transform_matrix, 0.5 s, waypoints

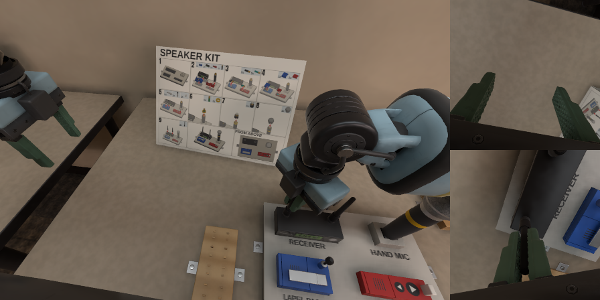R 406 -106 112, 0 0 -100, -83 -55 0, 9. L 415 360 212, 0 0 -100, 100 0 0, 69. Base. Camera 207 10 482, 66 9 -75, 13 -99 0
right matrix: 0.554 -0.832 0.000 0.406 -0.832 -0.554 0.001 -0.106 -0.001 0.000 -1.000 0.112; gripper: 0.009
left matrix: -0.004 1.000 0.000 0.415 1.000 0.004 0.002 0.360 0.002 0.000 -1.000 0.212; gripper: 0.069
base: 0.000 0.000 0.000

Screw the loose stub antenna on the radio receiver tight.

right matrix: 0.553 -0.833 0.000 0.406 -0.833 -0.553 0.002 -0.105 -0.001 -0.001 -1.000 0.112; gripper: 0.023
